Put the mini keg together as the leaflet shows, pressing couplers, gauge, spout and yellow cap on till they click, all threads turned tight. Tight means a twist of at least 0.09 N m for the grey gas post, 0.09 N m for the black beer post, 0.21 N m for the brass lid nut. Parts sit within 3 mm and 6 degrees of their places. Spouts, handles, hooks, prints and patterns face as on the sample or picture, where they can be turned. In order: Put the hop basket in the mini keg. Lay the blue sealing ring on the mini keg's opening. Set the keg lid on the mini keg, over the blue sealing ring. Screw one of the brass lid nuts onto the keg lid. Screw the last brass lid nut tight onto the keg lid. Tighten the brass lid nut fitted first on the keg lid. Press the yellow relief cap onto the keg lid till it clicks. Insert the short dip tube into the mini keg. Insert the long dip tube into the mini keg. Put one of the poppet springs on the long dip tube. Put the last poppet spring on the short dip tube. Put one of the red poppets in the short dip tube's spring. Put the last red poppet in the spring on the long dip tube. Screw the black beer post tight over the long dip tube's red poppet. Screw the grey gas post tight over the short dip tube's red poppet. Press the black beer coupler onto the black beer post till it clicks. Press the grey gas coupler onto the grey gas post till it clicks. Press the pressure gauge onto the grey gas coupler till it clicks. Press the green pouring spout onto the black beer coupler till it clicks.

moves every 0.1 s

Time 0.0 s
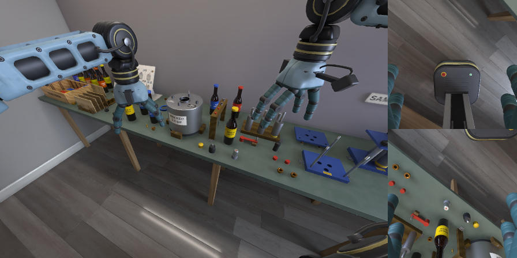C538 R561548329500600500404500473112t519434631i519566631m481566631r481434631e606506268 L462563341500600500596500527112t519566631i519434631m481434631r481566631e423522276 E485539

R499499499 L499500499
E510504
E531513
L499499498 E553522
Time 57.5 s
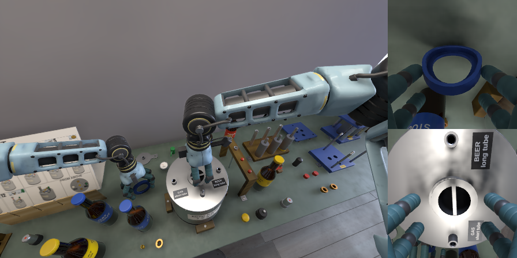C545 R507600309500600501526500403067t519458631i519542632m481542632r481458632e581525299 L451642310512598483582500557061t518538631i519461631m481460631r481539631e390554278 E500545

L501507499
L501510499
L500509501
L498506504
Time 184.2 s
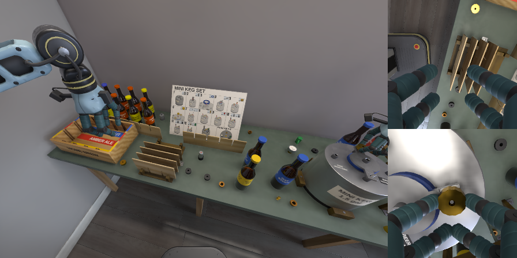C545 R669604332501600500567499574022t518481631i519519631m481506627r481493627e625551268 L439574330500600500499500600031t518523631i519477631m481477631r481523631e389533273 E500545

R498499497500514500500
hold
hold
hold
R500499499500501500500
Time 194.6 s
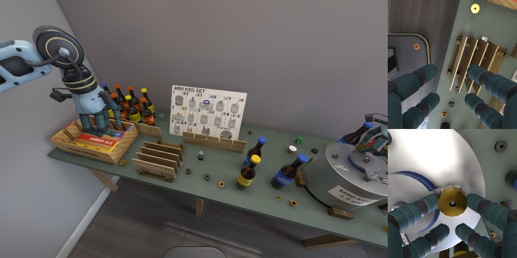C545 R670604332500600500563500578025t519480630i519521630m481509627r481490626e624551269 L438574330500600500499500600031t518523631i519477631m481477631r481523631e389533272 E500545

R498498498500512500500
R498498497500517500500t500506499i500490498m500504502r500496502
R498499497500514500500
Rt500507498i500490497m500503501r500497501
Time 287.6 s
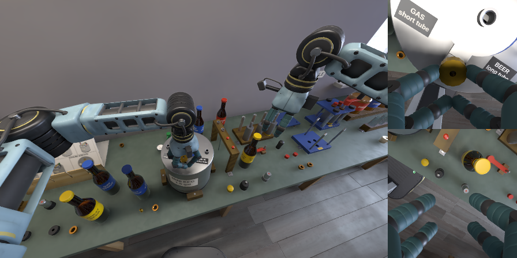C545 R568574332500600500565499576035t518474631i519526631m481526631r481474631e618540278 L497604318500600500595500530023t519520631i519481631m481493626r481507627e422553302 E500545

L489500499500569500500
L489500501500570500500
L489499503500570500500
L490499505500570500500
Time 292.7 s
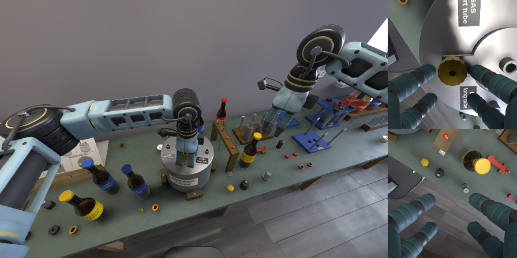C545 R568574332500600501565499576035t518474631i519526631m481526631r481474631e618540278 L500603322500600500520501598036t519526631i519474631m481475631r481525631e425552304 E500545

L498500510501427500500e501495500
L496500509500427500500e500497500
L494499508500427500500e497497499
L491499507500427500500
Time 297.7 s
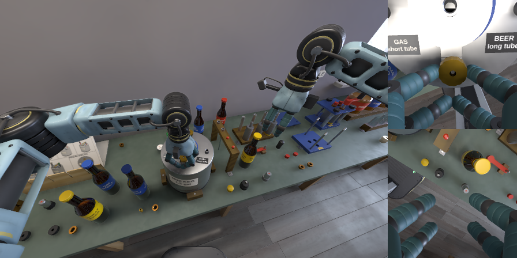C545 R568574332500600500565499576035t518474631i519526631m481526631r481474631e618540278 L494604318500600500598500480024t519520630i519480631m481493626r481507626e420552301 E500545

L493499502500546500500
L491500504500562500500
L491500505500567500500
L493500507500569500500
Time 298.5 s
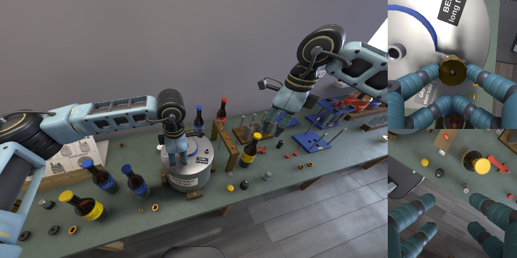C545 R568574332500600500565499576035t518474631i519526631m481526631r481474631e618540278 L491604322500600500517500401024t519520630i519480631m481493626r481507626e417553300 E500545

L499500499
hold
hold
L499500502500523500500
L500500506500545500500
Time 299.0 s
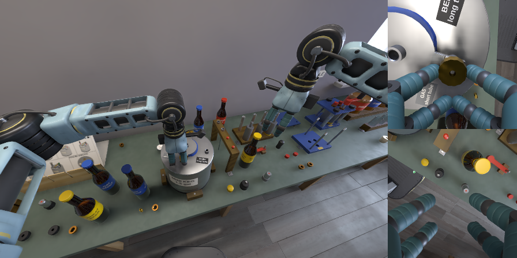C545 R568574332500600501565499576035t518474631i519526631m481526631r481474631e618540278 L491604322500600500510500401024t519520630i519480631m481493626r481507626e417553300 E500545

L501499508500562500500
L503499509500567500500
L505500508500569500500
L506500506500566500500
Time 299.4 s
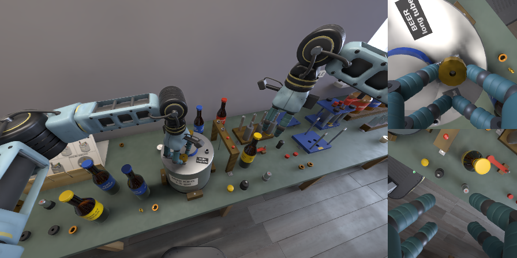C545 R568574332500600500565499576035t518474631i519526631m481526631r481474631e618540278 L492604325500600500440500420024t519520630i519480631m481493626r481507626e419553301 E500545

L504500504500547500500
hold
hold
hold
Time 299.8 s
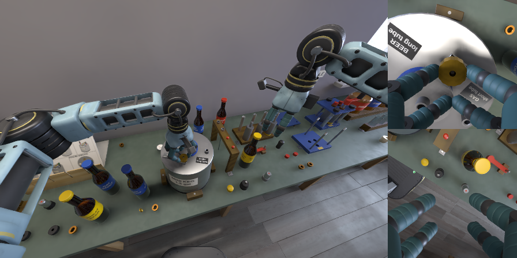C545 R568574332500600501565499576035t518474631i519526631m481526631r481474631e617540278 L493604327500600500413500451024t519520630i519480631m481493626r481507626e420554302 E500545

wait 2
Lt500495499i500509497m500501500r500499500
Lt500499500i500499500m500499500r500499500
Lt500502500i500498500m500498500r500502500
Lt500504500i500496500m500496500r500504500
Lt500506500i500496500m500490502r500511502
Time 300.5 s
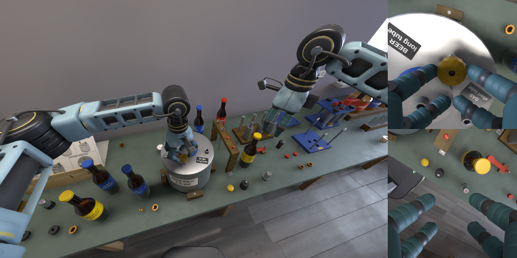C545 R568574332500600500565499576035t518474631i519526631m481526631r481474631e618540278 L493604327500600500413500451031t519523631i519476631m481490627r481509627e420554302 E500545

L500499499t500504500m500487503r500513503
Lt500501500m500488503r500512503
Lm500491502r500509502
Lm500495502r500506502
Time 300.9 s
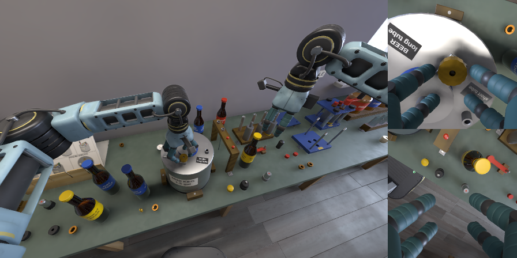C545 R568574332500600500565499576035t518474631i519526631m481526631r481474631e618540278 L493604327500600500413500451036t519526631i519474631m481477630r481522630e421554302 E500545

L499500498500498500500m500497501
L498500498500493500500m500498501e498497500
L497500497500486500500r500501500
L496499496500472500500r500501500
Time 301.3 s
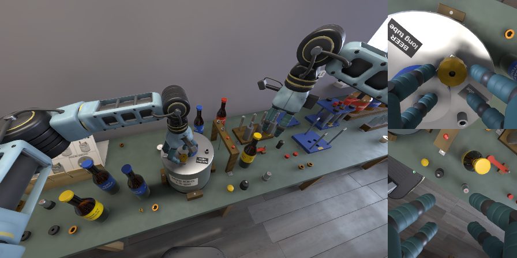C545 R568574332500600500565499576035t518474631i519526631m481526631r481474631e618540278 L492604326500600500419500442036t519526631i519474631m481475631r481525631e420553302 E500545

L494499494500454500500
L493499492501440500500
L494500490501433500500
L496500488500431500500
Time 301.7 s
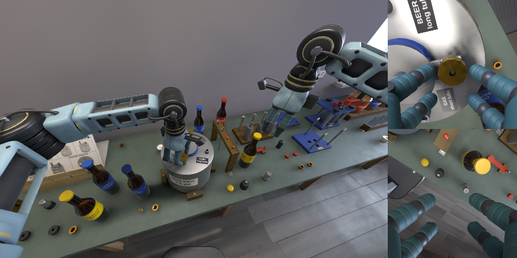C545 R568574332500600500565499576035t518474631i519526631m481526631r481474631e618540278 L491604324500600500464500407036t519526631i519474631m481475631r481525631e418553301 E500545

L499500488500430500500
L501499488500430500500
L503499489500429500500
L505500490500429499500e502498502
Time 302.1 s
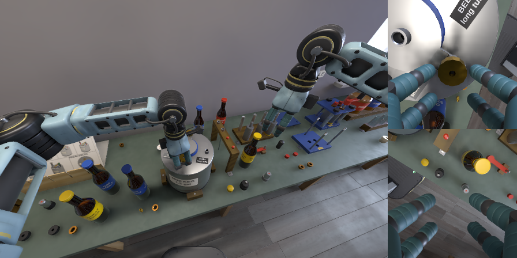C545 R568574332500600500565499576035t518474631i519526631m481526631r481474631e618540278 L491604320500600500553500415036t519526631i519474631m481475631r481525631e417553301 E500545

L507500491500429499500e503497501
L508500493500430500500
L509499494500430500500
L510499497500430500500
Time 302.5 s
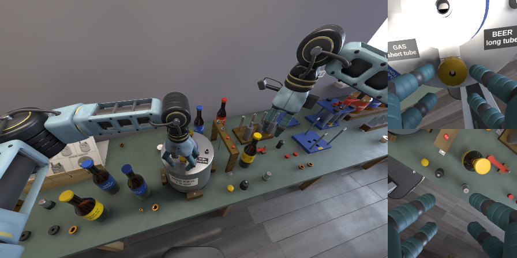C545 R568574332500600500565499576035t518474631i519526631m481526631r481474631e618540278 L494604318500600500598500482036t519526631i519474631m481475631r481525631e419552301 E500545

L510499499500429500500
L510500501500429500500
L509500503500430500500
L508500505500430500500
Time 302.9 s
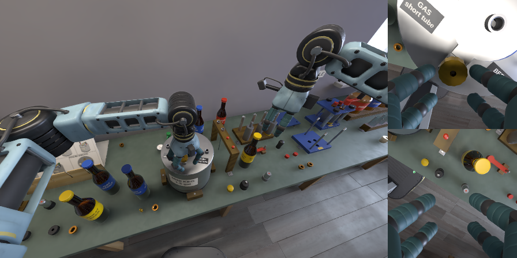C545 R568574332500600501565499576035t518474631i519526631m481526631r481474631e618540278 L498604319500600500579500561036t519526631i519474631m481475631r481525631e423552303 E500545

L507499507500430500500
L505499509500429500500
L503499510500430500500
L501500508501441500500e504496501
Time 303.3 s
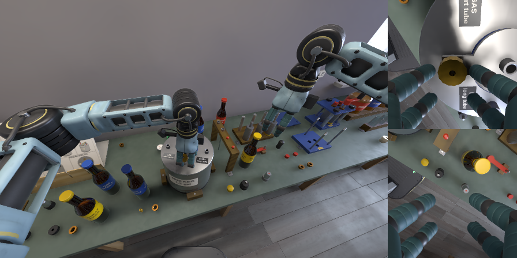C545 R568574332500600501565499576035t518474631i519526631m481526631r481474631e618540278 L500604322500600499509501600036t519526631i519474631m481475631r481525631e425552303 E500545

L499500505501461500500
L499500502501480500500
hold
L499499499
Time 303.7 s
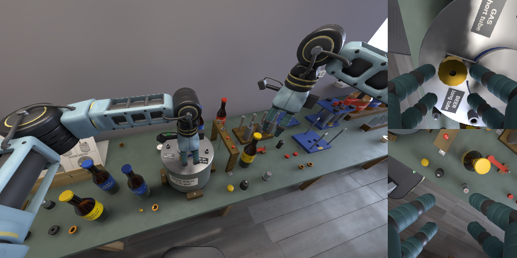C545 R568574332500600501565499576035t518474631i519526631m481526631r481474631e618540278 L500604323500600500484500599036t519526631i519474631m481475631r481525631e426551304 E500545

hold
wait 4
Lt500495500i500507499m500506500r500494500
L498500499i500504499m500504500r500496500
Lt500496499i500508498m500507498r500493498
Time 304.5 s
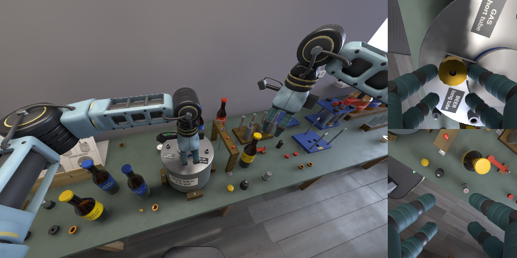C545 R568574332500600500565499576035t518474631i519526631m481526631r481474631e618540278 L500604323500600500484500599028t519522631i519478631m481478631r481522631e426551304 E500545

Lt500497500i500504500m500504500r500496500
Lt500501500i500501500m500504500r500496500
Li500498501m500503501r500497501
Lm500504500r500496500
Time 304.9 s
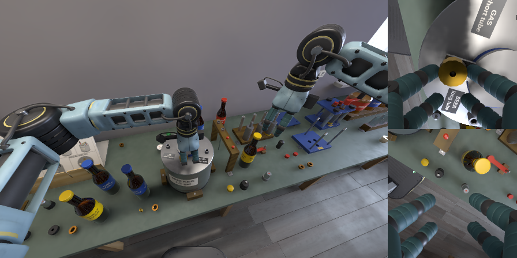C545 R568574332500600501565499576035t518474631i519526631m481526631r481474631e618540278 L499604323500600500484500599027t519522631i519479631m481482631r481518631e425551304 E500545

Lt500498500i500503500m500502500r500498500
Lt500494499i500510497m500507497r500493497
Lt500490497i500517494m500513494r500487494
Lt500490496i500517493m500513494r500487494
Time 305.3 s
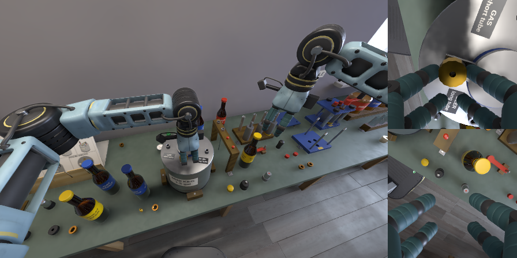C545 R568574332500600500565499576035t518474631i519526631m481526631r481474631e618540278 L499604323500600500484500599024t519520631i519480631m481490629r481510628e425551304 E500545

L500499499500503500500t500489497i500517494m500510496r500490496
L500499498500509500500t500490497m500506498r500495498
L499499495500524500500
L499499493500540500500m500505498
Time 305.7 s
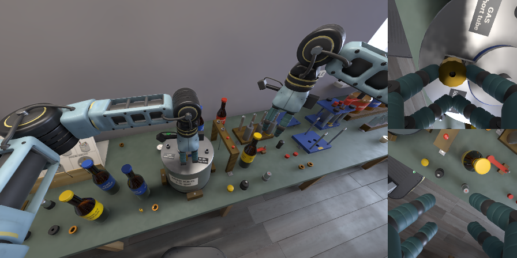C545 R568574332500600500565499576035t518474631i519526631m481526631r481474631e618540278 L500604323500600500494500600023t519519630i519481631m481494627r481506627e426551304 E500545

L498499491500551500500
L497499491500553500500
L497499493500538500500
L498499496500521500500
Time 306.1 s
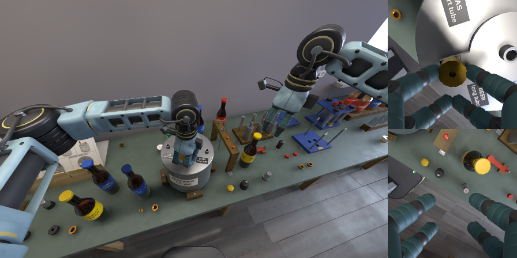C545 R568574332500600500565499576035t518474631i519526631m481526631r481474631e618540278 L499604320500600500548500587023t519519630i519481631m481494627r481506627e424552303 E500545

hold
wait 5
L500499498
hold
hold
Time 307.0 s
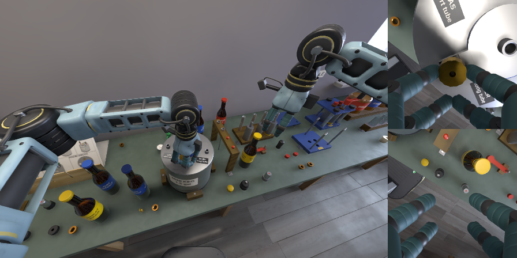C545 R568574332500600500565499576035t518474631i519526631m481526631r481474631e618540278 L499604320500600500554500584023t519519630i519481631m481494627r481506627e424552303 E500545

L497498496500519500500
L495499494500539500500
L493499493500553500500
L492499493500555500500
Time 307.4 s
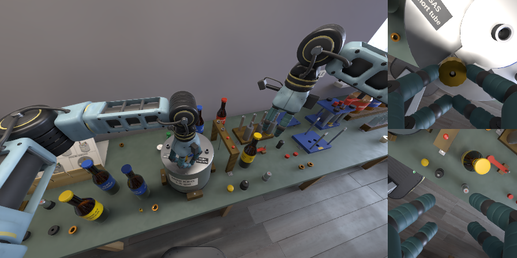C545 R568574332500600500565499576035t518474631i519526631m481526631r481474631e618540278 L498604319500600500580500561023t519519630i519481631m481494627r481506627e423552303 E500545

L494499495500540500500
hold
hold
hold
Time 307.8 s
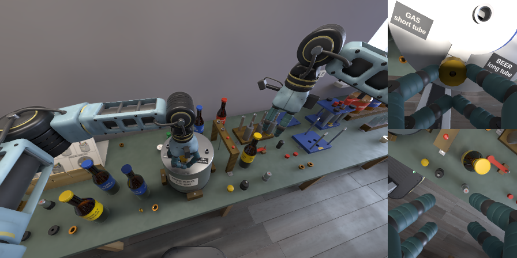C545 R568574332500600500565499576035t518474631i519526631m481526631r481474631e618540278 L497604318500600500595500530023t520520630i519480631m481494627r481506627e422552302 E500545

L499499498
hold
L499499498500504500500t499483494i501527488m500514493r500486493
L498499498500510500500t499475488i501538478m500525483r500475483
L497499498500515500500t499474488i501539477r500474483
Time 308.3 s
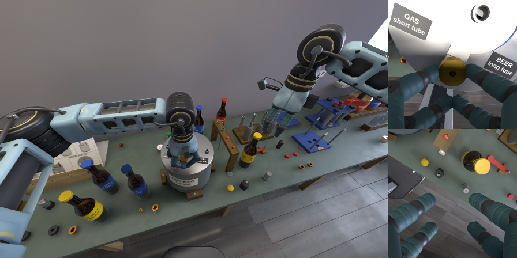C545 R568574332500600500565499576035t518474631i519526631m481526631r481474631e618540278 L496604318500600500597500526022t520519630i519481631m481495627r481505627e422552302 E500545

L496499498500518500500t499474487i501539476m500526482r500474482
L497499498500516500500i501539476
Li501539476
L498499498
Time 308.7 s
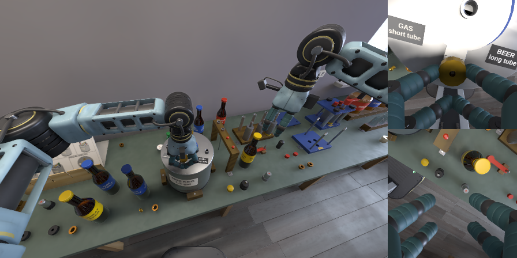C545 R568574332500600500565499576035t518474631i519526631m481526631r481474631e618540278 L496604318500600499600500509022t520519630i519481631m481495627r481505627e421553302 E500545

Li501539476
Li501539476
Li501539476
L499499498501502500500i502539476
L498499498501508500500i502539476
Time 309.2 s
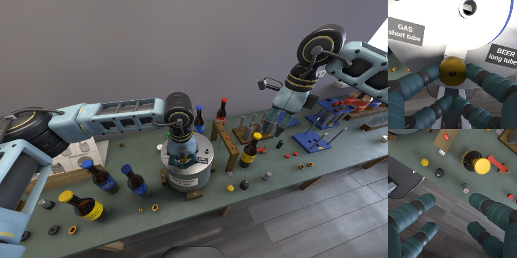C545 R568574332500600500565499576035t518474631i519526631m481526631r481474631e618540278 L495604318500600500600500508022t520519630i519481631m481495627r481505627e421552302 E500545

L497499498500514500500i502539476
L496498498500518500500i502539476
L496498498500518500500i502539476
L497499498500514499500i502539476
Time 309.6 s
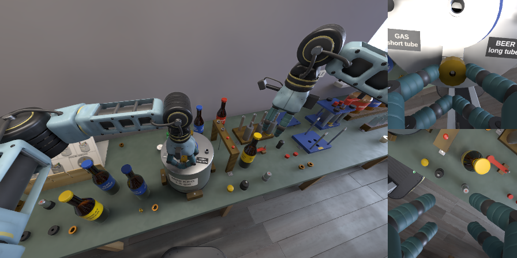C545 R568574332500600500565500576035t518474631i519526631m481526631r481474631e618540278 L495604318500600500600500492022t520519630i519481631m481495627r481505627e420553301 E500545

Li502539476
Li502539476
Li502539476
Li503539476
Li503539476
Lt499486495i502522491m500514492r500486492
Lt500499500i500499500m500499500r500499500
Lt500502500i500498500m500498500r500502500
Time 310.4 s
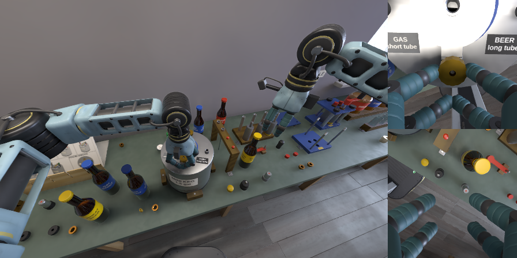C545 R568574332500600500565499576035t518474631i519526631m481526631r481474631e618540278 L494604318500600499599500485024t521519630i519480631m481494627r481506627e420553301 E500545

Lt500504500i500496500m500496500r500504500
Lt499508500i500493500m500487502r500514502
Lt499509500i500493500m500485503r500516503
L499499500t498504501i500497500m500486503r500514503
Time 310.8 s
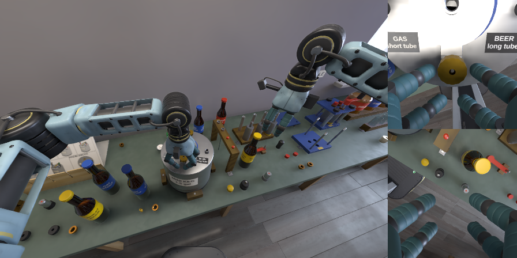C545 R568574332500600501565499576035t518474631i519526631m481526631r481474631e618540278 L494604318500600500599500485038t520527631i519473631m481484629r481517629e420553302 E500545

Lt499500501m500490502r500509502
L499493499r500506501
L499484499
L499477505501508500500
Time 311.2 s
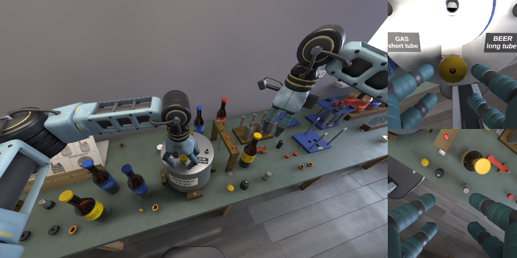C545 R568574332500600500565499576035t518474631i519526631m481526631r481474631e618540278 L494602318500600500599500485039t519528631i519472631m481474631r481526631e420552301 E500545

L500475515500521500500m500499500
L500479525500533500500m500499500
L500485531500540500500
L500490534501543500500
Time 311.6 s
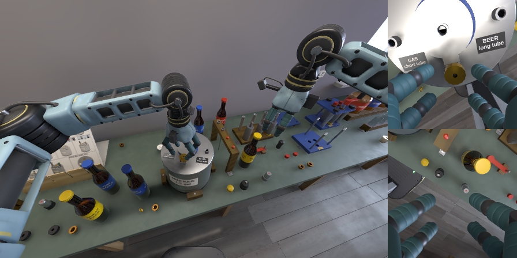C545 R568574332500600501565499576035t518474631i519526631m481526631r481474631e618540278 L495595324500600499592499460039t519527631i519473631m481474631r481526631e422549302 E500545

L500492535501544500500
L500492534501545500500
L500492534501545500500
L500493534501545500500
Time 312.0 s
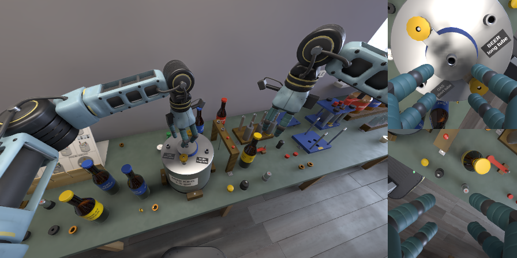C545 R568574332500600501565499576035t518474631i519526631m481526631r481474631e618540278 L495592337500600499554499416039t519527631i519473631m481473631r481526631e427548304 E500545

L500494535501545500500
L500499534501545500500
L500507533501543499500
L500516526501535499500
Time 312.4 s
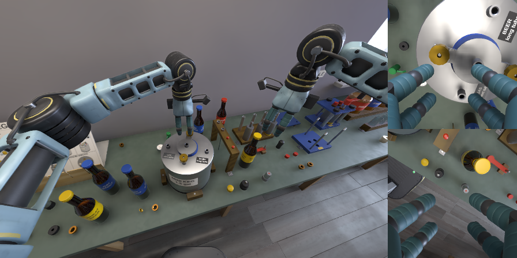C545 R568574332500600501565499576035t518474631i519526631m481526631r481474631e618540278 L495591349500600499505499400039t519527631i519473631m481473631r481526631e433548305 E500545

L499522516501523500500
L499521507501512500500
L499513502
hold
